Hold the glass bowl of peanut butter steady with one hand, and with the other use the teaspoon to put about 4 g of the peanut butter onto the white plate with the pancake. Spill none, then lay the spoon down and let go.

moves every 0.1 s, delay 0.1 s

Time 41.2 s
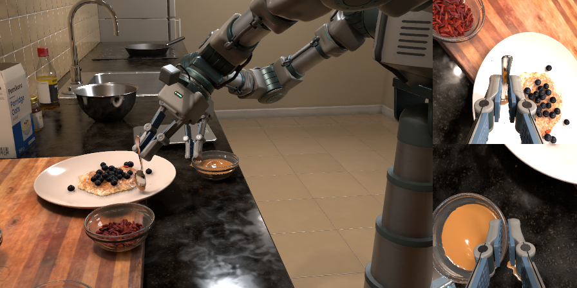C519 R487587483497580440407519530006e540567573 L470568434439573468426461555006e543492390

hold
L501499498
L500500497
L499501496
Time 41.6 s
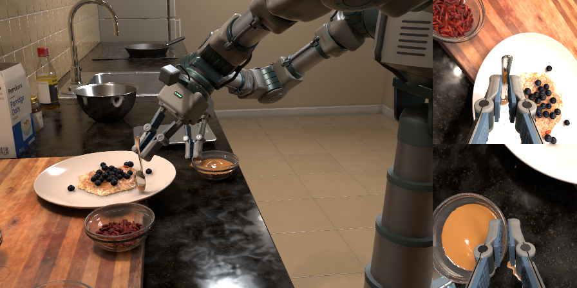C519 R487587483497580439407519530006e540567573 L470568433439573468426462555006e543492390

L499501495
L499501495
L499501496
L499501496
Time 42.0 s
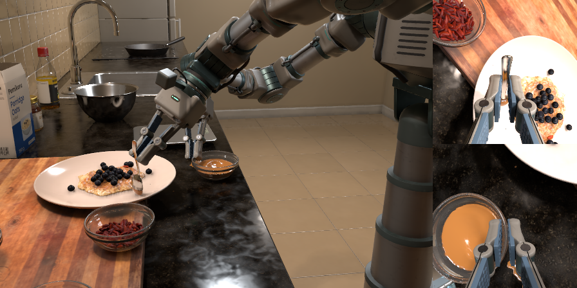C519 R487587483497580439407519530006e540567573 L469569431439573468426462555006e543493389

L499501496
L499501496
L502498500
hold
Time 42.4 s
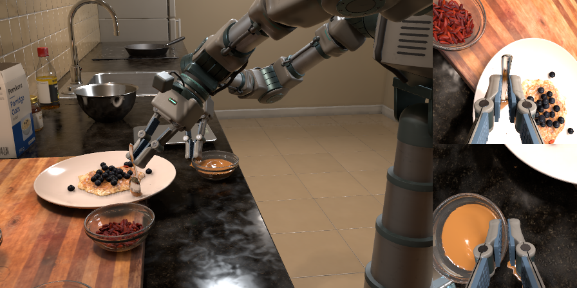C519 R487587483496580439407519530006e540567573 L468570430439573469426461555006e543494389

hold
hold
hold
L501499499
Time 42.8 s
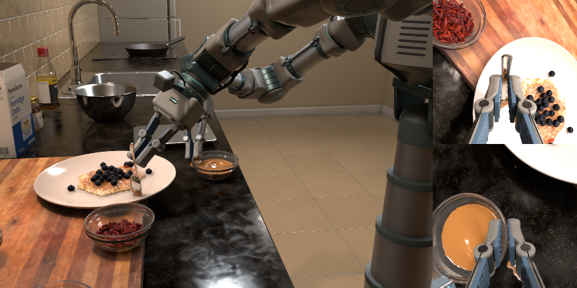C519 R487587483497580439407519530006e540567573 L468569431439573468426462555006e543494389

L501499499499500501500
L502498500495500505500
L504497502489500510500e494507511
L504497502486500513500e492514513
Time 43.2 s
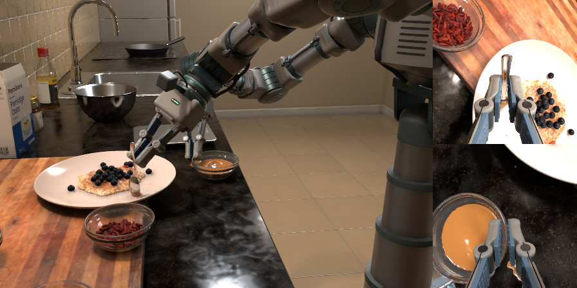C519 R487587483497580440407519530006e540567573 L468569431435568465428461557006e542494390

L503498502486500513500e491515517
L502499502486500513500
L502499503487500513500
L505499504492500509500
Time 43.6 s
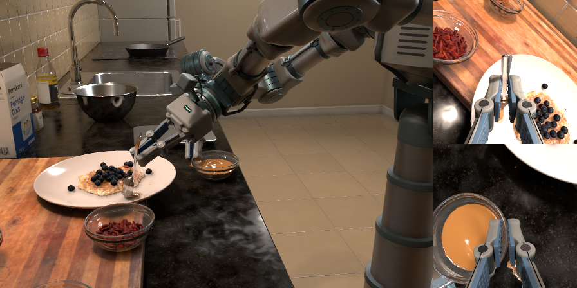C519 R487587483497580440407519530006e540567573 L469570432425548454435460565006e539499397

L509499506497500503500
L510498506
L511498507
L509499506
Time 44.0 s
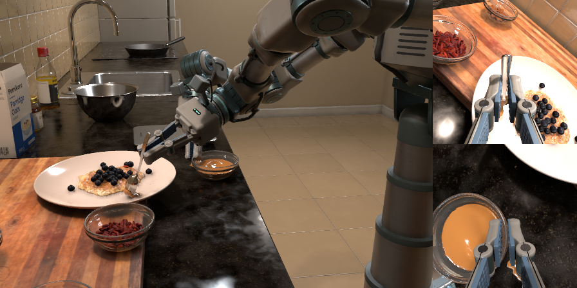C519 R487587483497580440407519530006e540567573 L472570435422539451438461568006e537501401

L505499504
L499498497
L493498491
L489498488
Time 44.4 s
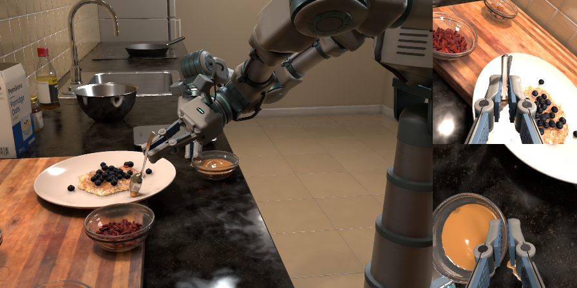C519 R487587483497580439407519530006e540567573 L472570436422539450438461567006e537501402

L489498489
L493498493
hold
hold
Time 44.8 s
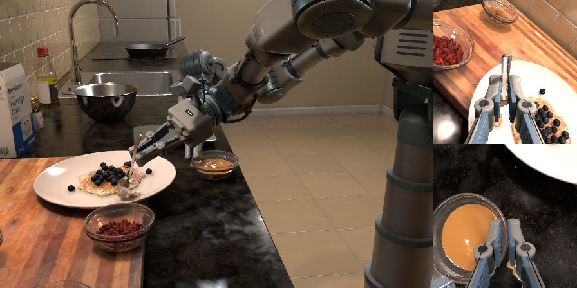C519 R487587483497580439407519530006e540567573 L468570432422539451438461567006e538501400

hold
hold
hold
hold
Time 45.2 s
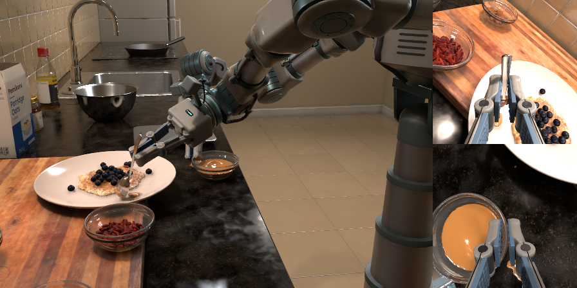C519 R487587483497580439407519530006e540567573 L468570432422539451438461567006e538501400

hold
hold
L504498501
L506499503e499498505
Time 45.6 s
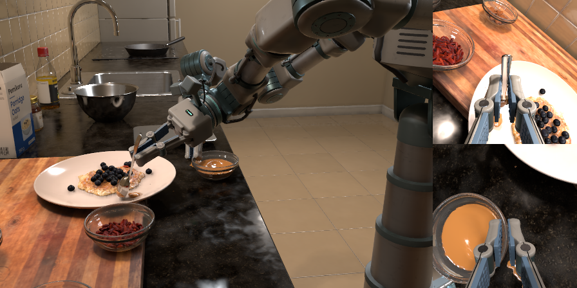C519 R487587483497580439407519530006e540567573 L468570432422539451438461567006e538501400

L508499505
L509498507
L510499507
L509499506500499500500
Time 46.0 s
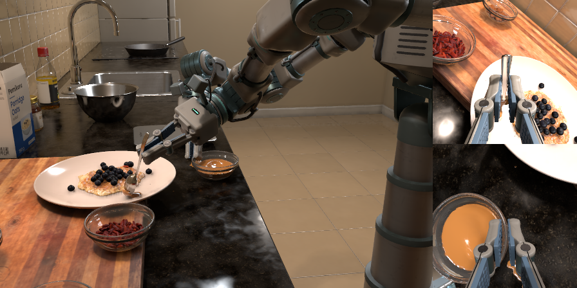C519 R487587483497580439407519530006e540567573 L471570434422539451438461568006e537500402

hold
L501499499
L497499495
L494498492
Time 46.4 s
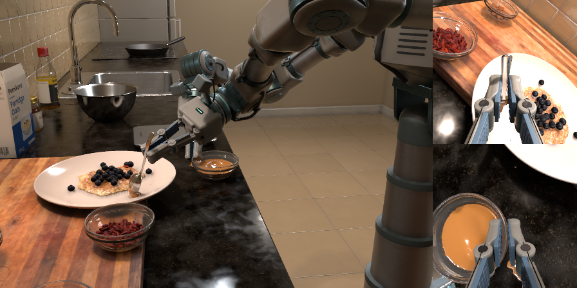C519 R487587483497580439407519530006e540567573 L472570436423539450437461567006e537501403

L493498492
L493498492
L495498493
L496498495
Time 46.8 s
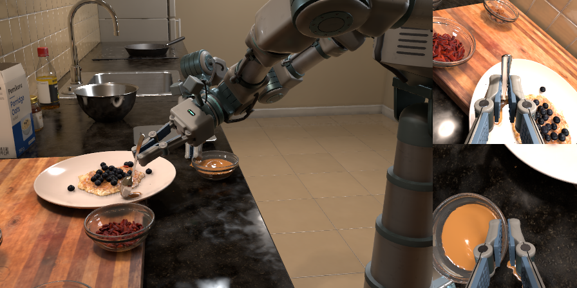C519 R487587483497580439407519530006e540567573 L469570433423539450437461567006e537501401

L498498497
hold
hold
hold
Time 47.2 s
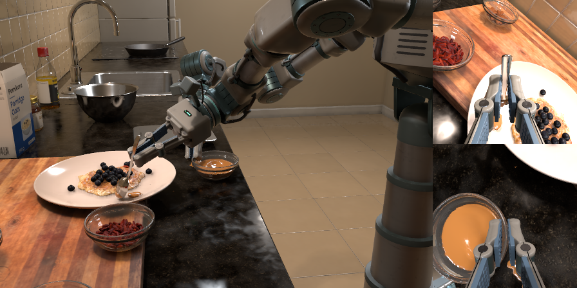C519 R487587483497580439407519530006e540567573 L467570432423539450437461567006e538501400

hold
hold
hold
hold
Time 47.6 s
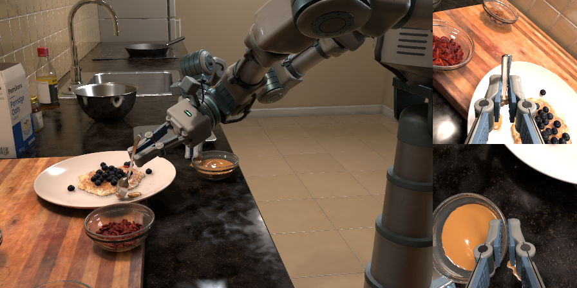C519 R487587483497580439407519530006e540567573 L468570432423539450437461567006e538501400

hold
L505499502498500502500
L508499505496500503500
L511500508495500504500
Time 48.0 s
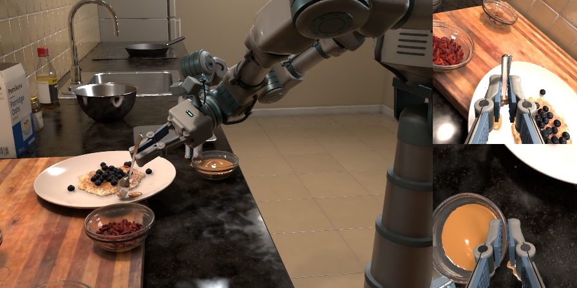C519 R487587483497580440407519530006e540567573 L469570433422536449438461568006e537501401

L513501510494500506500
L514501511494500506500
L513501510494500506500
L510499507495500505500e497505517
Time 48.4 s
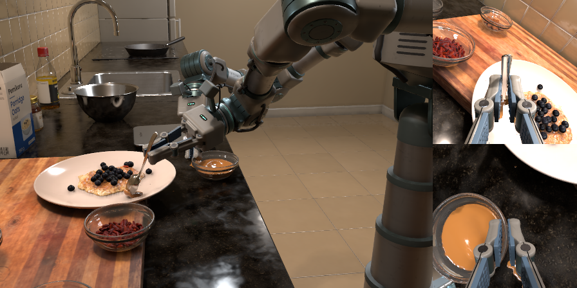C519 R487587483497580439407519530006e540567573 L474571437419526447441462571006e536504407

L507498505496500504500
L503495503
L499493500
L497492498501500499500
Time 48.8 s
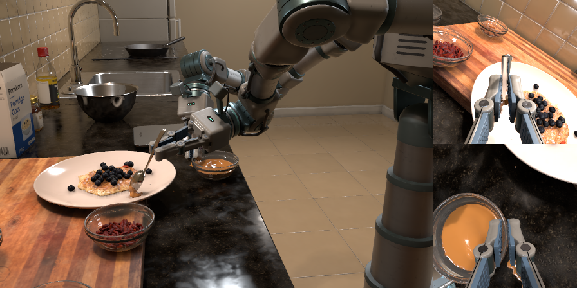C519 R487587483497580439407519530006e540567573 L475570439418519446443463573006e535505412

L496491497502500498500
L495490496504500497500
L494489495504500496500
L495490495504500496500
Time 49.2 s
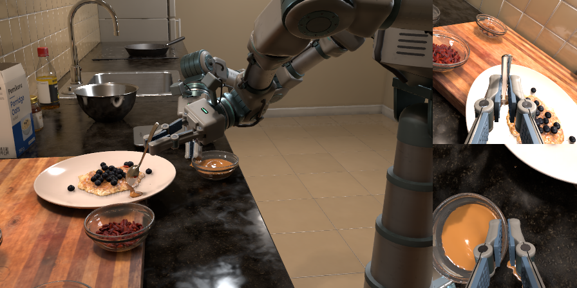C519 R487587483497580439407519530006e540567573 L473567438419524447441462572006e536502409

L496492496504500498500
L499495497502500499500
L501497499
hold
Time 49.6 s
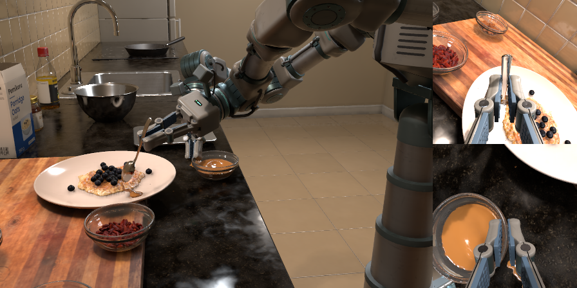C519 R487587483497580440407519530006e540567573 L471564437420529448440462570006e537499406

hold
hold
hold
hold
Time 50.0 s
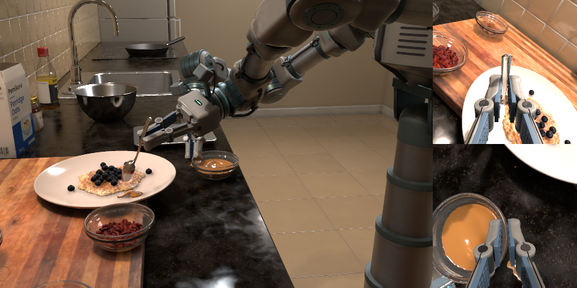C519 R487587483497580439407519530006e540567573 L471564437420529448440462570006e537499406

hold
hold
hold
L500495499499502498500
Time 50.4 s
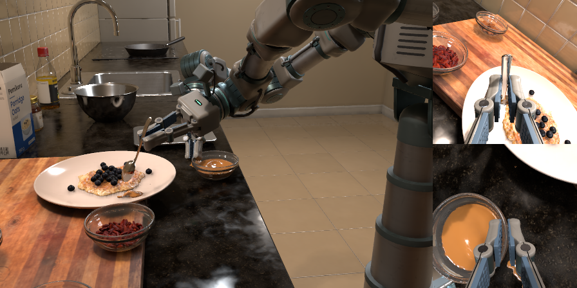C519 R487587483497580439407519530006e540567573 L471564437420529448440462570006e537499406

L499490499498504495500
L497484498497506492500
L497481497495508489500
L499483495494510487500
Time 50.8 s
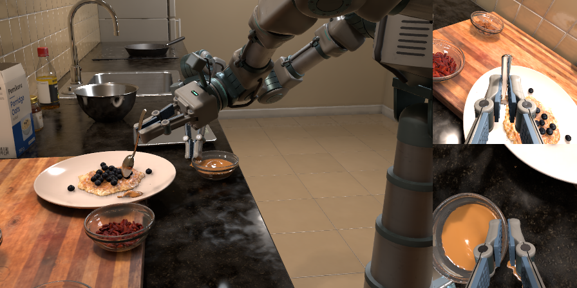C519 R487587483497580439407519530006e540567573 L469560437419534452442471576006e538495404

L502489493494511486500
L503494491494511486500e510481486
L504496491494511486500
L505497491494510486500
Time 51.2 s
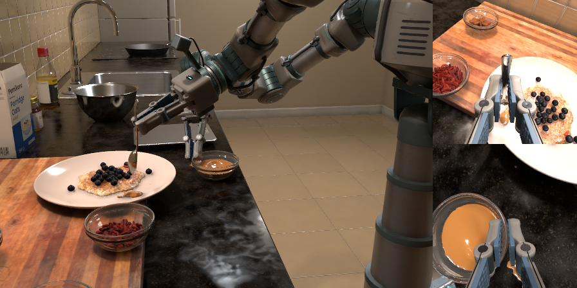C519 R487587483497580440407519530006e540567573 L470556434421547462452490587006e542485397

L506498491494510486500
L505498492494510487500
L505499492494511487500e508496486
L506500492494511486500e507501484
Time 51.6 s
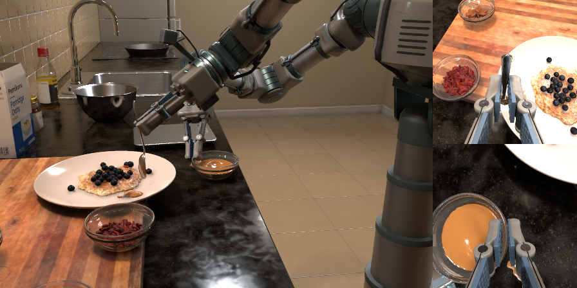C519 R487587483497580439407519530006e540567573 L472556431426559469467507594006e547479391

L506501492494510486500e506501487
L506501493494510486500
L508502494494511486500
L509504493494511487500
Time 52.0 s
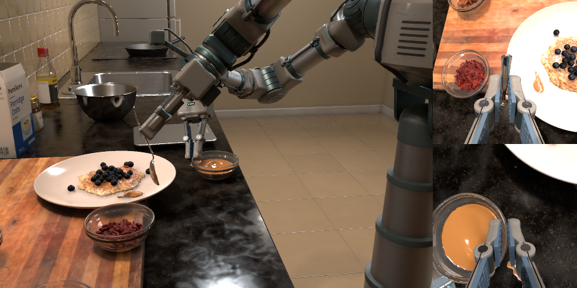C519 R487587483497580440407519530006e540568573 L473557429434570474483520597006e550478386

L509506493494511486500e501504494
L509506494494510486500e499510492
L510506494494510486500
L511507494494511487500
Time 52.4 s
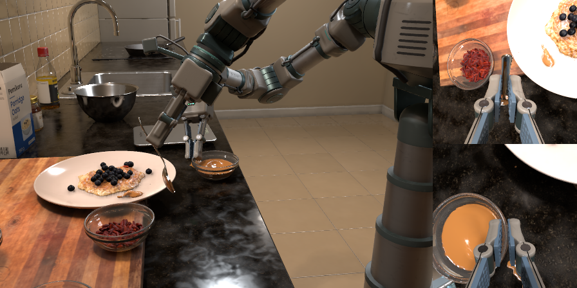C519 R487587483497580439407519530006e540567573 L477560426447582477507531595006e551479382

L511507494494511486500
L511507494493510486500
L512507495493511486500
L513508495494511487500
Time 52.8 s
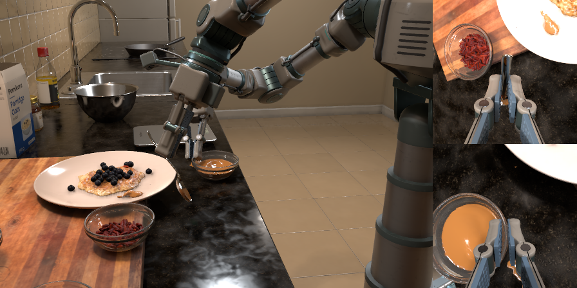C519 R487587483497580440407519530006e540567573 L481563423461589476530537588006e551480382

L513508494494510487500
L513508494494510486500
L513509495494511486500
L515509495494511486500
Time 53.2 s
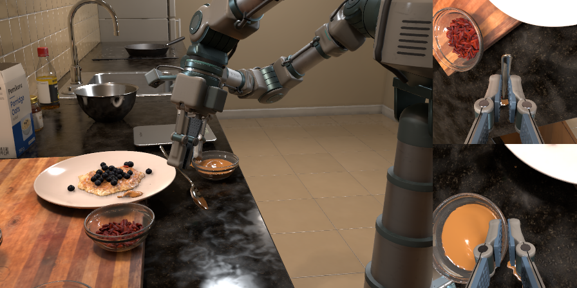C519 R487587483497580440407519530006e540567573 L487568421475593473551536578006e550482383

L515509494494510486500
L515509494493510487500
L516509494493511487500
L517509494494511486500
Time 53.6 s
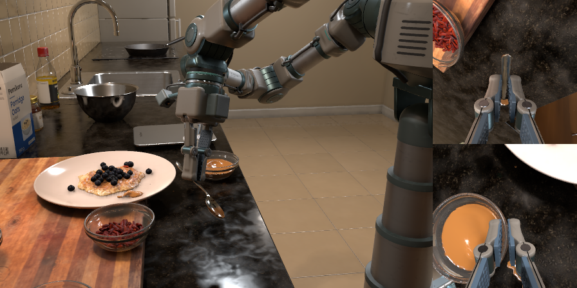C519 R487587483497580440407519530006e540567573 L493572419490594466570531564006e548484385

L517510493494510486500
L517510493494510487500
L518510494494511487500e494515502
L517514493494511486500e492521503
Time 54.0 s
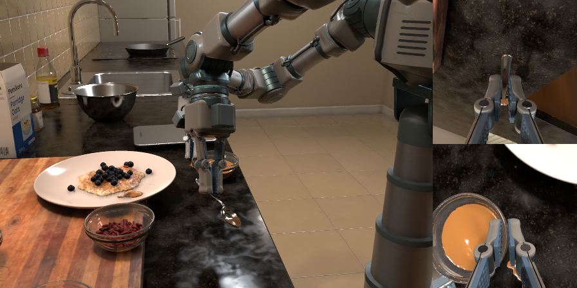C519 R487587483497580439407519530006e540567573 L500577416503591458585520549006e546487387

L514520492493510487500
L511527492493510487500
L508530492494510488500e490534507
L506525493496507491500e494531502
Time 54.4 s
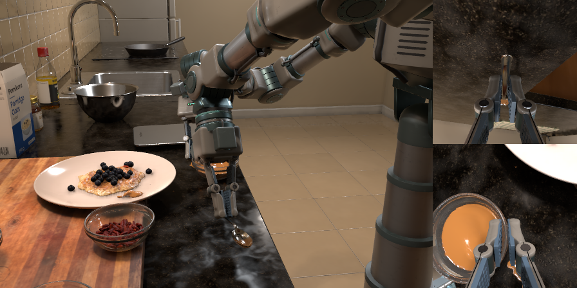C519 R487587483497580439407519530006e540567573 L505588413513584448594505533006e542496390

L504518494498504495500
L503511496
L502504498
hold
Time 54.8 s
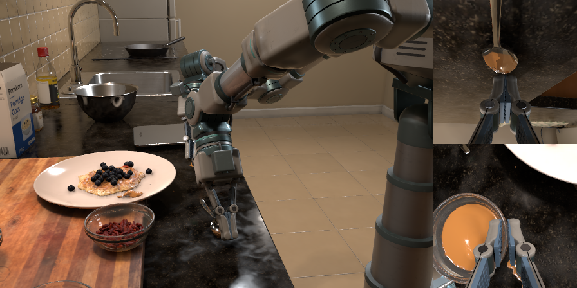C519 R487587483497580439407519530006e540568573 L506596411516582445596499527000e540505390

hold
hold
L501492499502500499510
L501486499505500498516
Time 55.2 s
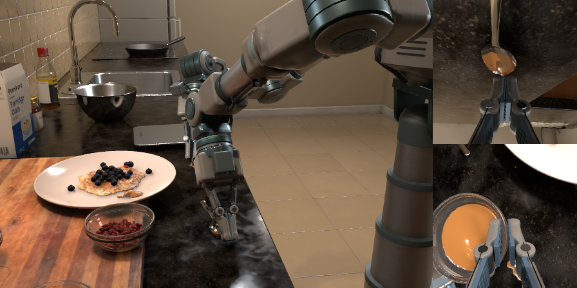C519 R487587483497580439407519530006e540568573 L506595411516582445596499527000e540505390

L500481503508499497500
L497480510511499496504
L492488521511499496500
L489497531510499496503
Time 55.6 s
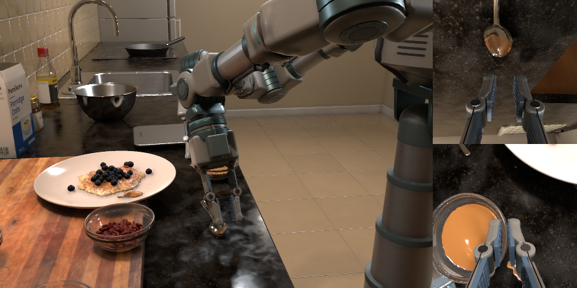C519 R487587483497580440407519530006e540568573 L504588414521588457596491528019e542502386

L488502536510499496500
L488503535510499496500
L491503526507499497500
L495501516505499499500
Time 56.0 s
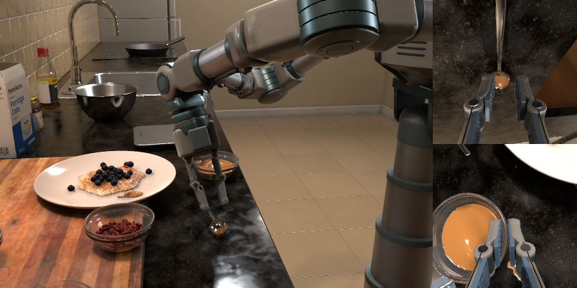C519 R487587483497580439407519530006e540568573 L499589428527591469594482527022e539507394

L498499507
L501499501
hold
hold
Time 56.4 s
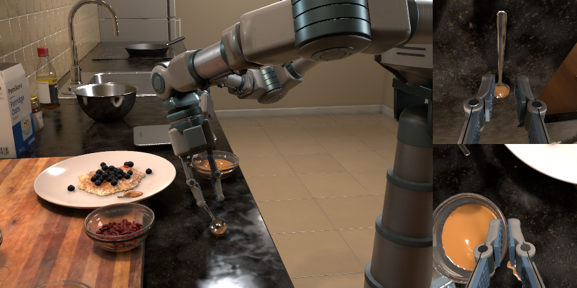C519 R487587483497580439407519530006e540568573 L498590432528592473594479527022e538509397

hold
hold
L501500499
L501502499
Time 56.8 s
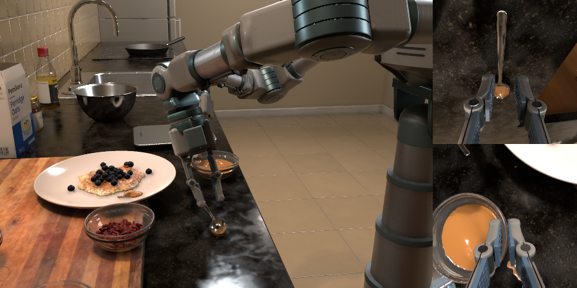C519 R487587483497580439407519530006e540568573 L497590432528592473594480527022e538509397

L502503500500500500497
L502504500
L501504500500500500497
L501504499
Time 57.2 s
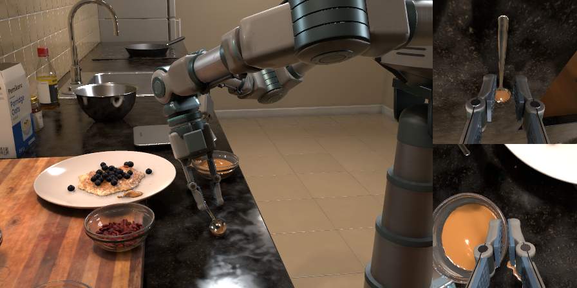C519 R487587483497580439407519530006e540568573 L497592433528592473594479527017e537510397

L501504499
L501503499
L502503499
L502504500
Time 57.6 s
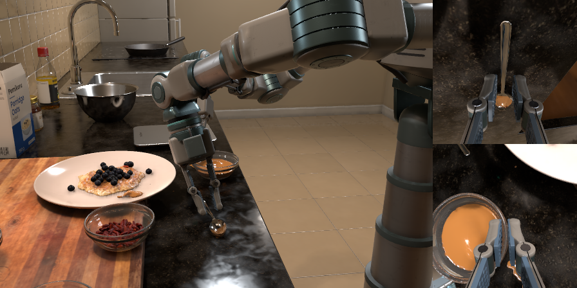C519 R487587483497580439407519530006e540568573 L497594433528592473594479527017e537512398

L501504500
L501503499
L502502499
L502498499
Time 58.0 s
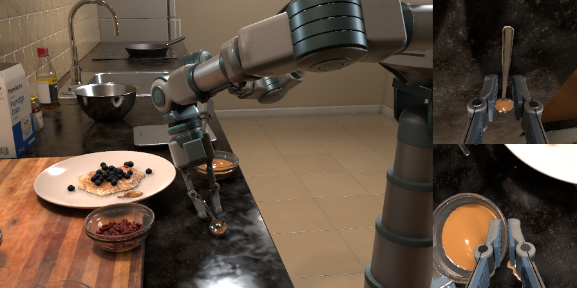C519 R487587483496580439407519530006e540568573 L497596433528592473594480527017e537513398

hold
hold
hold
hold
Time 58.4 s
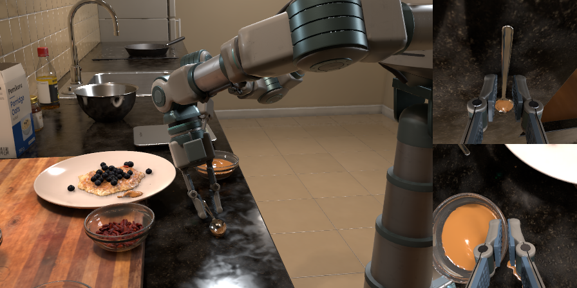C519 R487587483497580439407519530006e540568573 L497596433528592473594479527017e537513398

hold
L501499499500500500483
hold
hold
